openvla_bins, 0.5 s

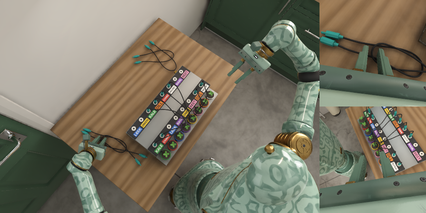R 294 -115 808, -59 63 50, -61 -76 23, 30. L -285 161 1002, 16 -34 93, 96 28 -6, 21. Base. Camera 1030, 5 -32 -95

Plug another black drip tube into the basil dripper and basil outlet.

128 128 128 128 128 128 71 128 127 126 128 128 128 47 128 128 128
